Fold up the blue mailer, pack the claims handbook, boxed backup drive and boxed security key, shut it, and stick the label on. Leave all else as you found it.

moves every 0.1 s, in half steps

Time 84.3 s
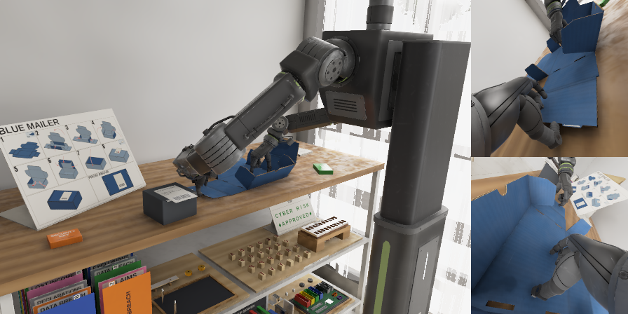C515 R528614615499600500413499451047t513498604i512579605m505537563r492534556l482533550e617549615 L477616564505596526483527405031t511491591i513432592m505463562r492466556l482467550e494553468

Ri502501500 L508478512510504498500t504496499
Ri502501500 L509476514504508498500t505496499
L511476514502508498500t505495499
Ri502502500 L509484514
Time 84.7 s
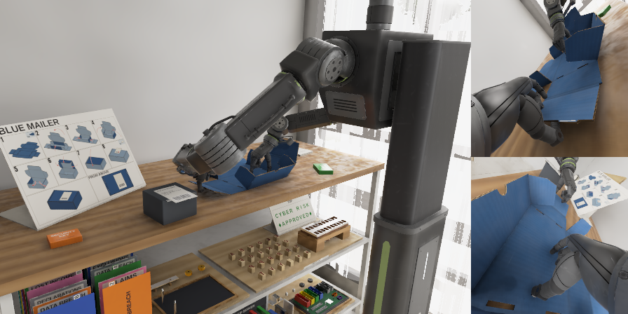C515 R529614615500600500413500451047t513499604i513580604m505537563r492534556l482533550e616549615 L478611565507595530480531407028t514488590i513432592m505463562r492466556l482467550e494552468

L504492506500504500500t501498499
L500498502500502500500
Lt499500500
Lt499501500
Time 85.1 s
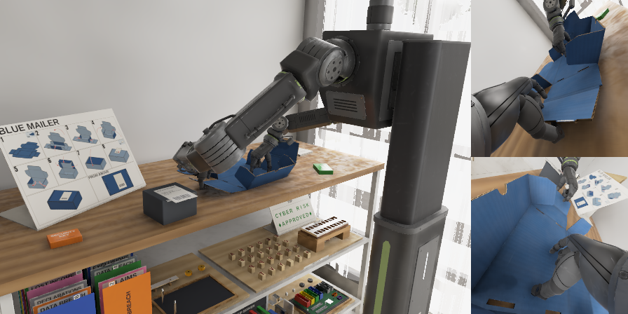C515 R529614616500600500413500451046t513499604i513580604m505537563r492534556l482533550e616548616 L479610566507595530478531407027t515487590i513432592m505463562r492466556l482467550e494552468

L500498504t498502501
Ri501501501 L506486508500508500500
L514474513498518500500t498501500i500501499
L521470519498528500500
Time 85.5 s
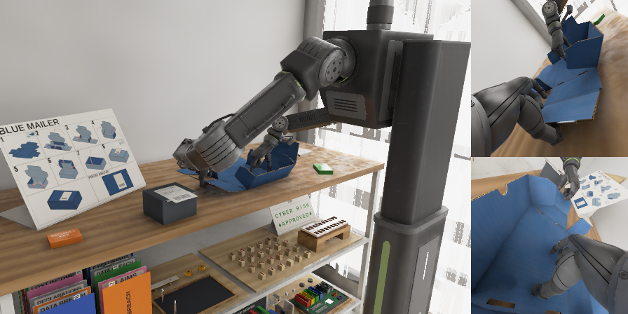C515 R529614616499600500413500451046t513500604i513580605m505537563r492534556l482533550e616549616 L481607567509595529473531409028t513489591i513432591m505463562r492466556l482467550e493551468

L525476523496530502500i500503500e483490529
L523486521494526502500t500497500i500502500
L517494515494520502500t501494499i501505499m500500498r500500498l500500498
L514500511494516502500t501490499i501508498m500500497l501500498
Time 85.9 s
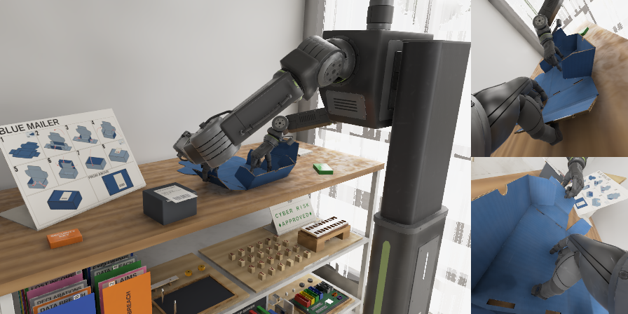C515 R529614616499600500413499451046t513500604i513580605m505537563r492534556l482533550e616548615 L485605570512596525459528413024t512487590i514436591m505463562r492466555l482467549e491550473

L510502508494516502500r500500497
Ri501502499 L510502508494514502500t501491499i501506499m500500497l501500498
L508502506494514502500t501495499i500501499m500500497r500500498
L506502504496512502500t501495499i500501499r500500498l500500498
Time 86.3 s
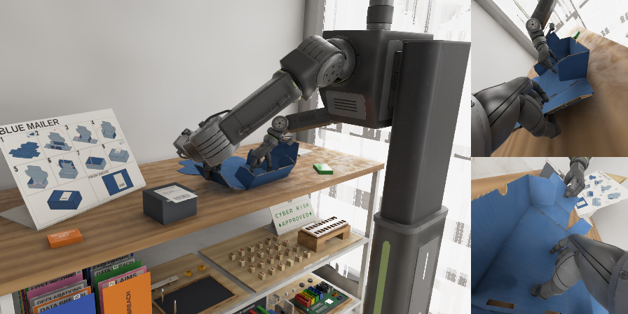C515 R529614616500600500413500451047t513499604i513580604m505537563r492534556l482533550e616548615 L486605570512597521451524416014t513479589i515443589m505463558r492466552l483467547e490550476

Ri501503500 L504504502498510500500t501499500i500499500m500500497r500500498l500500498
L502504502500508500500t501498499i500501500r500500498
L502504502500508500500t501499500i500499501m500500498r500500498l500499498
L502504500500508500500t501497499i500501500m500500498r500500498
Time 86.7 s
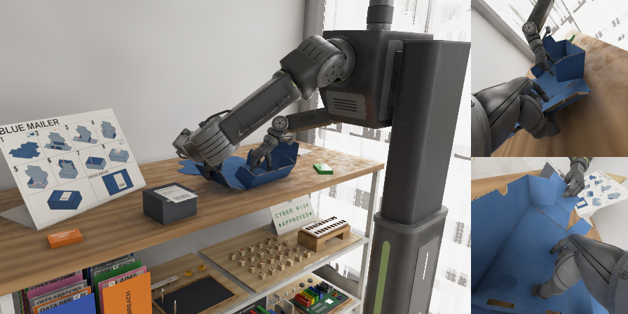C515 R529614616500600500413500451046t513499604i513580605m505537563r492534556l482533550e616548616 L487605570513597520446524419013t513478589i515442589m505463555r492467550l482467545e490550477

Rt499508501 L502504500500508500500t501500500i500499500m500500498r500500498l500499498
L500504498498508500500t500498500i500501500m500500498r500499498
L498504498498508502500t500501500i500499500m500499498
L498504496496506502500t500498500i500501500l500499499
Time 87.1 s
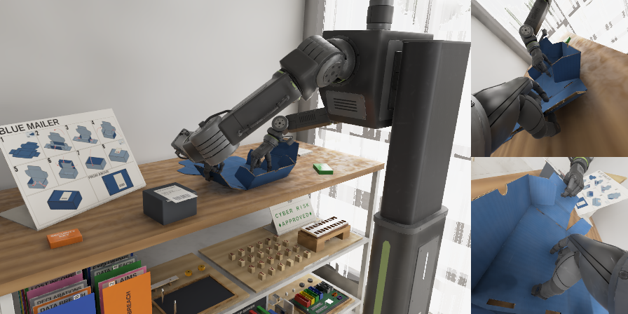C515 R529614616500600500413500451046t513500604i513580605m505537563r492534556l482533550e616548616 L487606569514597519442524422013t513478589i515442589m505463553r492466548l482466543e490550478

L498504498498506502500t501498499i500502499r499499499
Lt501493498i501509498
Lt502489497i501509498r500499500
Ri501503500 Lt502489497i501508499r500499500
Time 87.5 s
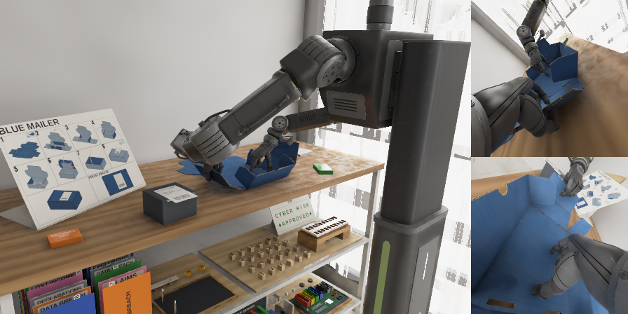C515 R529614616500600500413500451046t513499604i513580605m505537563r492534556l482533550e616548616 L487606569514597518441523423004t514472588i516450587m505462552r492465547l482465543e490550478

L500496504498500500500t502491498i501505500
Ri501504499 L506476510492500504500t502492498i501504500
L515452519486500509500t502492497i501504499
L525438529479498515500t501491496i500504499
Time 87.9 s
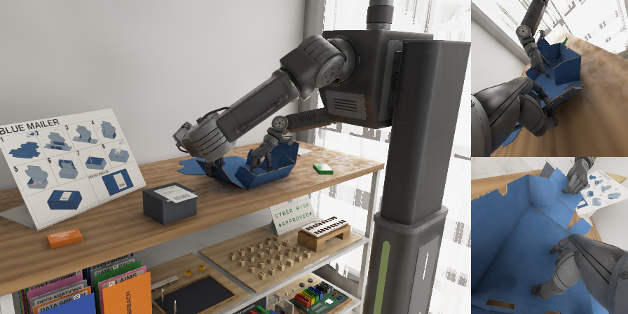C515 R529614616500600500413500451047t513499604i513580604m505537563r492534556l482533550e616548615 L488601570510599513440517422000t515469589i517454588m505462552r492464547l482465543e489548479

L533436537475498519500t501490496i500505499
L538442544473498521500t501489495i500506499
Ri501504500 L544444548471500521500t502488494i501507498
L548452554471500521500t502487492
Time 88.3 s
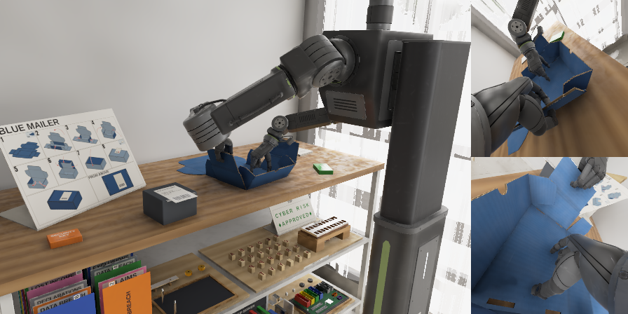C515 R529614616500600500413500451046t513500604i513581604m505537563r492534556l482533550e616548616 L495592577498600497439496421000t514470592i516456589m505462552r491463548l482465543e485544486

L554462558471500521500t502486491r500500499e492478594
L554474558473498519500t502485490e494472598
L552488556475498519500e498468598
L552496554477498517500t503485489e506470596
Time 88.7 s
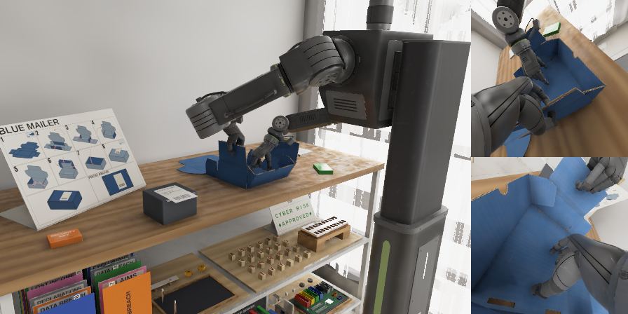C515 R529614616499600499413499451046t513500604i513581604m505537563r492534556l482533550e617549616 L504589585485597480441475423000t513471593i517459588m505462552r492463548l482465543e485541503

Ri501503500 L548506552479498515500t502488492i500502499e510470590
L531502535t501495497i500500501r500501500e504470556
L509494514498496502500t500499499i499498501r499500500e495478518
L494486500506496496500t501498499i500497501r500500499e488486488
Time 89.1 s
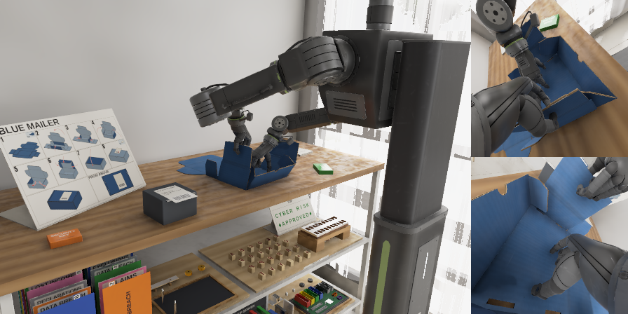C515 R528614616500600500413500451047t513499604i513582605m505537563r492534556l482533550e616548616 L508590590480594474443467425002t513476595i517459588m505462552r491462548l482465543e486536514

L488486494508496492500t501495498i500499500r500500499
L486490489508496492500t501496498i500499500
L486488489510494492500t500498498i499497500
Ri500501500 L480474489516488489500t501504496i498490501m500500502r500500501l500501502
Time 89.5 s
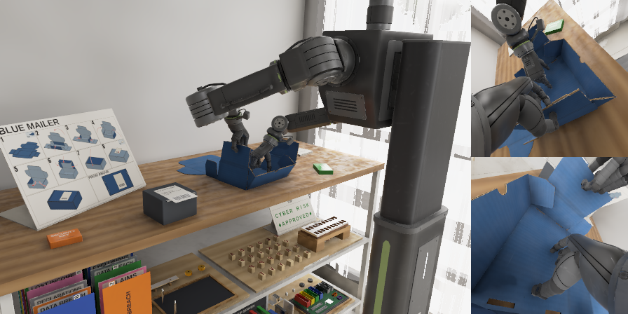C515 R529614616500600500413500451047t513500604i513583605m505537563r492534556l482533550e616548616 L506587588485597479444474421003t513475594i516456588m505462552r491463547l482465543e483535509

Rt499507501 L476458487523482485500t501498496i499495502m500500504l501502502
L475450485525478483500t502503496i499492502m500501506r500502503l500501504
Ri501500500 L479452485525480485500t501507498i499489502m500500505r500504504l500501503
L484468491516486491500t500509498i498489501r500502504
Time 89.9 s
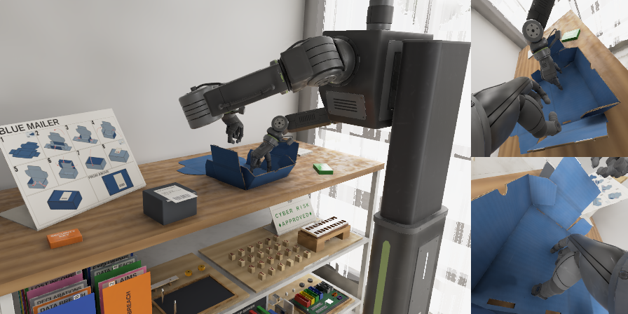C515 R529614616500600500413500451047t513500604i513582605m505537563r492534556l482533550e616548616 L503579586495600492453491412014t515480590i515445591m505462558r492465551l482467546e480534499

Ri500499500 Lt499506500m500501504r500500503l500500501
Lt499501501r500500503l500500501
Li500499500m500501503r500500502
Ri501499500 Li500499500l500500501
Ri501498500 Lr500501501l501500501
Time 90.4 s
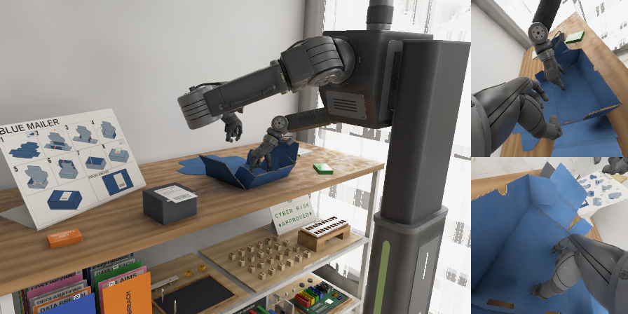C515 R528614615500600500413501451048t513499604i513582604m505537563r492534556l482533550e616548616 L502578586496600494454493411019t514482591i514439591m505463562r492466555l482467548e480533496

Ll501500501
Rt499508501 Ll501500501
L502502504l500500502
hold
Ri500497501
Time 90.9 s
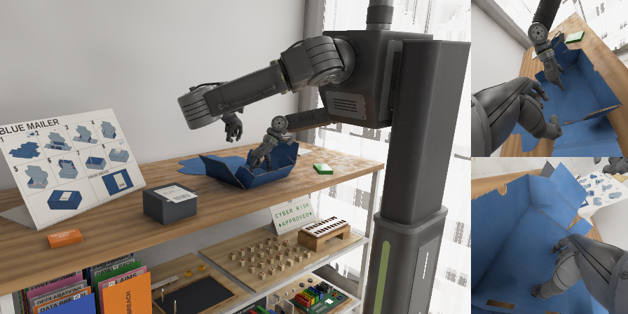C515 R528614615500600500413501451048t513499604i513582604m505537563r492534556l482533550e616548616 L502578586496600494454493411019t514482591i514439591m505463562r492466555l482467550e480534496

hold
hold
L467516529510508508500t500501500i500499500
L434534553519514519500t500503500i500497500
Ri501496502 L411548573525520527500
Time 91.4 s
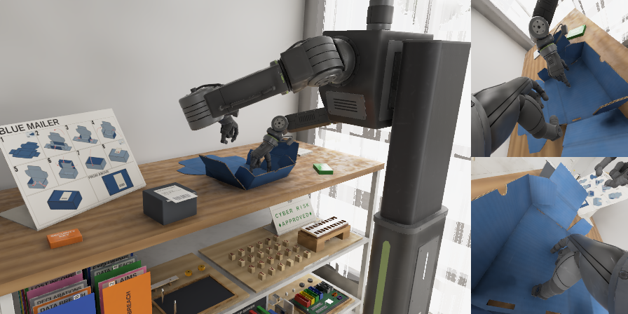C515 R528614615500600500413501451048t512499604i512582604m505537563r492534556l482533550e616548616 L496581591491600501450496413021t514484591i514437591m505463562r492466555l482467550e481534498

Rt500509501 L407556578527522531500
L409566575529522531500t500502500i500498500
Ri501496501 L417576567527520531500t500501500i500499500
L440574548521516525500
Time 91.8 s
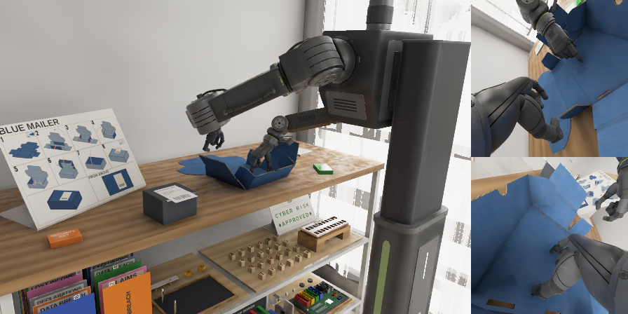C515 R528614616500600500413500451047t513499604i513582605m505537563r492534556l482533550e616548616 L481592604476595518440500420024t514486591i514435591m505463562r492466555l482467550e484539506

Ri501495500 L467566527513510517500i500501500
L488554512t500497499i500504499m500500499l500500499
L498548504t500498500i500502500m500500501l501500500
L500542504t500496499i500503499m500500499e512512508
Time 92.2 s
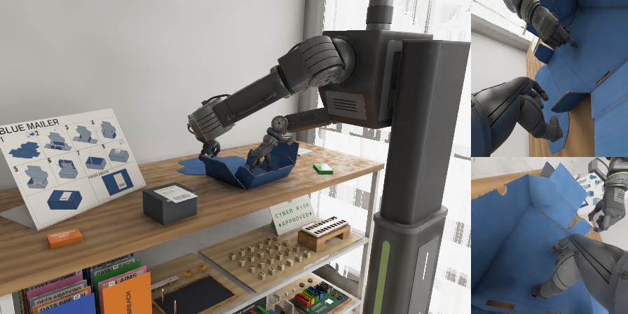C515 R528614615500600500413500451048t513499604i513582604m505537563r492534556l482533550e616548616 L478601607472593523437500422021t514484590i514438591m505463562r492466555l482467550e488543510

L500540502t500492499i501507498m500500498r500500498l500500498e510510508
L500528502t499500500i500502500m499500500r500499500l500501500
Lt500502501i500498501m500500501r500500501l500500501
L500506502l500500501
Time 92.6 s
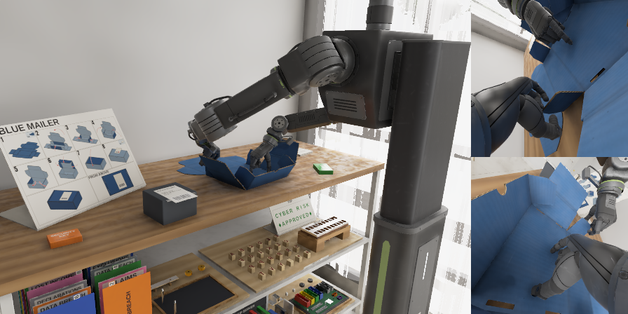C515 R528614616500600500413500451048t513499604i513582604m505537563r492534556l482533550e616548616 L478606607471593523437500422018t513482590i514439591m505463562r492466555l482467550e490545511

Rt499510500i500494501 Lt501499501i500500501
Lt500497499i500504499r500500499
L500500502t500498500i500502500r500500499
Lt500495499i500505499m500500499
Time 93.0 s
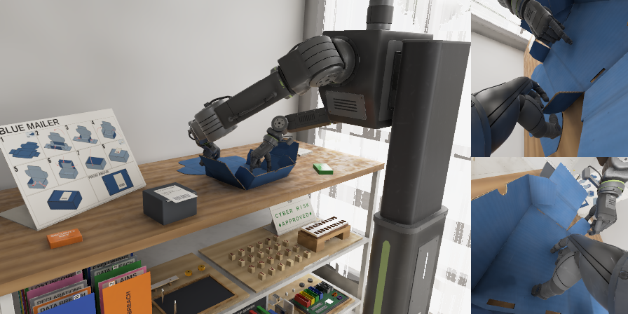C515 R529614616500600500413501451047t513499604i512582604m505537563r492534556l482533550e616548616 L478606607471593523437500422016t514481590i514441591m505463562r492466555l482467550e490545511

Ri501493502 L500500502t500499501i500502501m500500501
Ri501492502 Lt500499500i500502500m499500500
Lt501494498i501506498m500500498r500499499l500500499
L500502502t500500499i500502499m500500499r500500501l501500500
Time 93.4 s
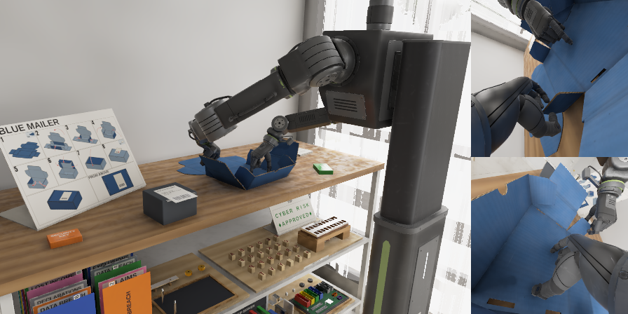C515 R529614616500600500413500451047t513500604i513582605m505537563r492534556l482533550e616548616 L478605607471593523437500422009t514477590i515446590m505463561r492466555l482467549e490545511

Ri501491501 Lt501495498i501506498m500500499r500500499l500500499
Lt500501501i500499501m500500502r500500501l500500501
L500502502t500498500i500502500m500500501
Ri501490501 Lt501492498i501507498m500500499r500500499l500500499
Lt500497501i500502501m500500501r500500501l501500500
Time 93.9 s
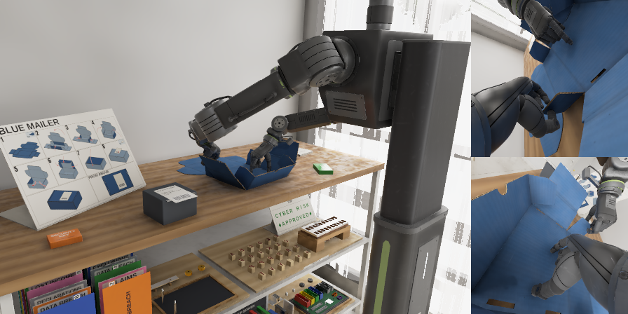C515 R529614616500600500413500451047t513500604i513582604m505537563r492534556l482533550e616548616 L478606607471593523437500422002t515472589i515451589m505464561r492466555l482467549e490545511

L500500502t500498500i500502500m500499500r500500499
Lt501495499i501504499m500500498r500500498l500500499
Ri501489502 Lt501489494i502511494l500500498
L500502504t502484492i503514492m500500497r500500497
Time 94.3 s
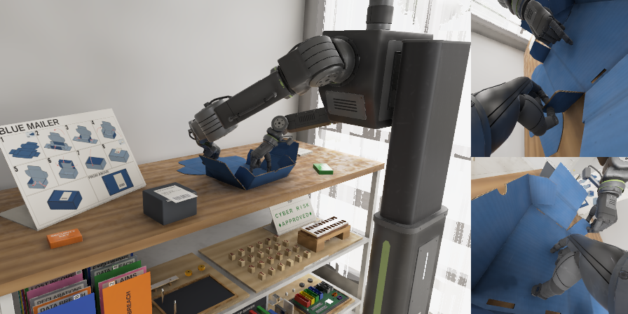C515 R528614616500600500413500451047t513499604i513582604m505537563r492534556l482533550e616548616 L478605607471593523437500422000t515468588i516455589m505464559r492466553l482467548e490545511

Lt502488493i502510494m500500497l501500498
Lt501491496i501508497r500500498l501499498
Ri500488502 Lt501492496i501507497m500500497r500500498
Lt501487493i501511494r500500498l500500498
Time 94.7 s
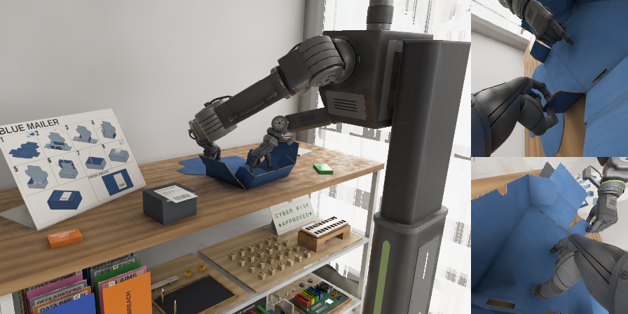C515 R529614616500600500413500451047t513500604i512582605m505537563r492534556l482533550e616548616 L478605607471593523437500422000t515467589i518455589m505463556r492466551l483466546e490545512

Lt502486492i500512492m500500498r500500498l500500498
Ri501488501 L498502502t503485491i503514491m500500498r500500498
L500500502r500499498l500499498
Ri502487501 L510492494496500496500m500499498
L521484487494500492500
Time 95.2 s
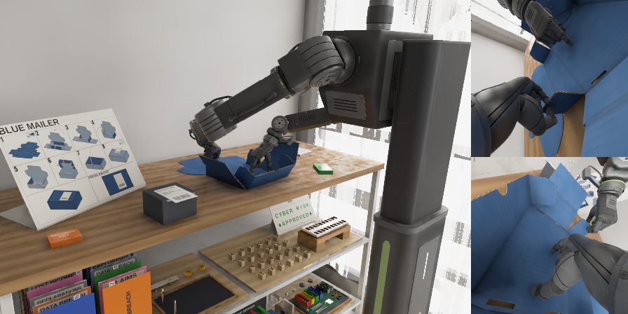C515 R528614616500600500413500451047t513499604i512582605m505537563r492534556l482533550e616548616 L479605607472593523437500422000t514467589i516455590m505463554r492466548l482466543e489545511

Ri501487501 L531480477490500488500
L533482471490500488500t503485490r499499499l500499499
L535488465488500488500
Ri500487501 L537494463488500488500t504484490i504516489
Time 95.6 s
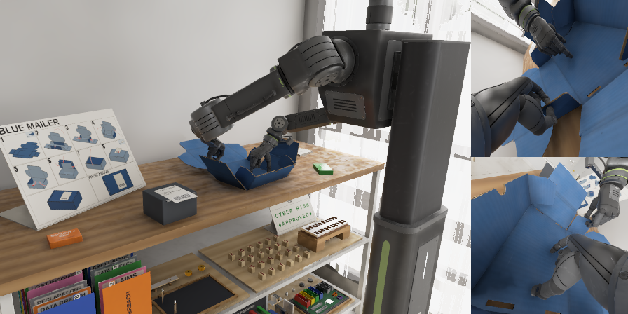C515 R528614615500600500413500451048t513499604i513582604m505537563r492534556l482533550e616548616 L484602603478596518437500422000t514467589i516455591m505462553r491465547l482465543e487543507

L537500463489500486500
L537508465489500486500
Ri500486501 L533514467488500488500
L529516471490500490500
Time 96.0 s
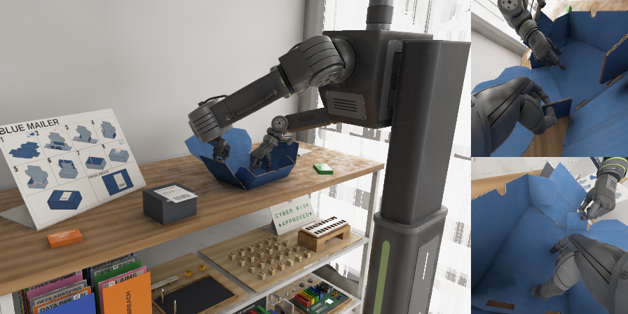C515 R528614615500600500413500450047t513499604i513582604m505537563r492534556l482533550e616548615 L490601596485598512438500422000t514466590i516455591m505462553r491465547l482465542e486543503

L519514481
L510510490496500496500
hold
hold
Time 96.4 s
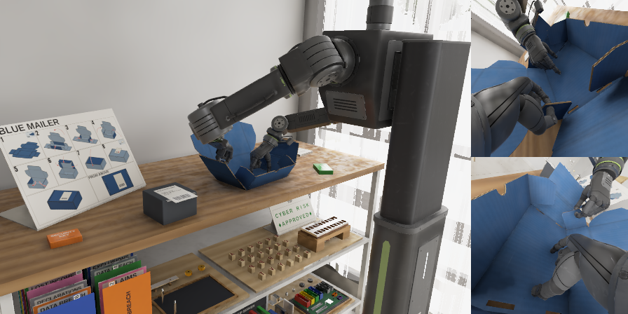C515 R528614615500600500413500450048t513499604i513582604m505537563r492534556l482533550e616548615 L493602594488599510438500422000t514467590i516455591m505462553r491465547l482465542e486544501

Ri500485502
L502508498498500498500
L510514490496500498500
L519522483494498496500
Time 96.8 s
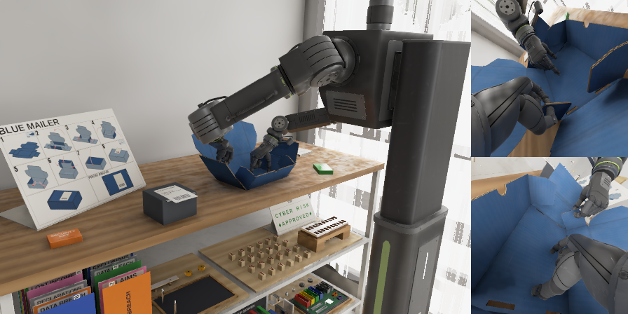C515 R528614615500600500413500450047t512499604i513581605m505537563r492534556l482533550e616549615 L494603593489599509438500422000t514467590i516455591m505462553r491465547l482465542e486544501

Ri500485501 L523528477492498494500
L523532477492498492500
L519534481492500490500
R506524502t500506498i500490497 L517534485492500492500
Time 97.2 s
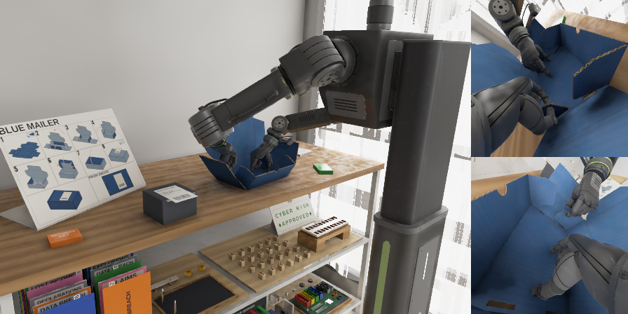C515 R529614615500600500413500450047t512499604i512581605m505537563r492534556l482533550e616549615 L498607589493600506438500421000t514467590i516456591m505462551r491465547l482465542e487545499

R506508502t500506494i500489490 L510534490494500494500
R506484502500500498500t501510487i501489487 L504534494e504506506
R506442502502496494500t502511496i501497501m500500499r500500499 Lt504482488r500500501
R514398507508490488500t501512498i501493500m501500497r500500497l500500498e516442541
